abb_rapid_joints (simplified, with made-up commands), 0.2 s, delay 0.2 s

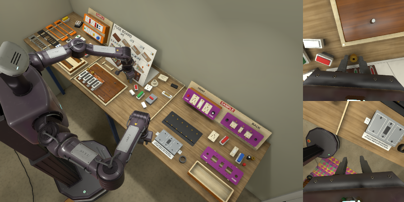R joints 108 69 -120 111 -75 1 85, 423 -338 132, 0 1 -100, 71 -71 0, 37. L joints 81 10 -110 38 -69 11 120, 625 162 29, 0 0 -100, 2 100 0, 31. Torso joints 811. Base. Camera 215 -730 1270, 30 44 -85, 83 -56 0
T_ROB_R: MoveAbsJ [108.1,68.8,-120.4,110.6,-74.8,1.4,85.3], v10, fine, tool0;
T_ROB_R: g_MoveTo 37.5;
T_ROB_L: MoveAbsJ [80.9,10.0,-109.6,37.8,-69.3,10.7,120.0], v10, fine, tool0;
T_ROB_L: g_MoveTo 31.4;
Set_torso [811.3];
Set_base [0.0,0.0,0.0];

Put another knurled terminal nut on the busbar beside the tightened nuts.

T_ROB_L: MoveAbsJ [80.8,9.7,-109.7,37.3,-69.4,11.0,119.8], v10, fine, tool0;
T_ROB_L: g_MoveTo 0.4;
Set_base [-0.1,0.0,0.0];
